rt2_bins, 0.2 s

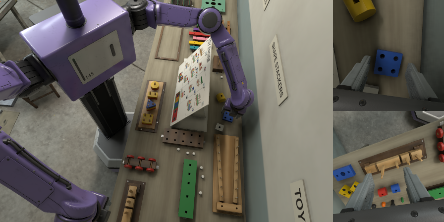R 530 -319 242, 0 0 -100, -48 88 0, 56. L 563 398 43, -8 17 -98, 91 42 0, 66. Base. Camera 690 -198 950, -35 35 -87, 70 72 1

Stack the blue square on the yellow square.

0 128 128 128 128 128 128 104 128 128 118 128 128 128 76 128 128 128
